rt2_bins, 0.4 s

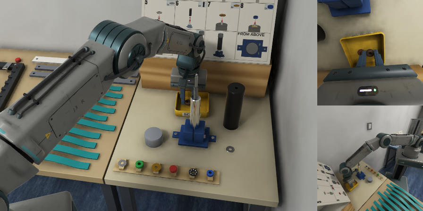R 533 -503 24, 0 0 -100, 41 91 0, 23. Base. Camera -243 -248 762, 72 -14 -68, -24 -97 -5

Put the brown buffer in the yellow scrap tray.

0 128 128 125 127 128 128 167 128 128 128
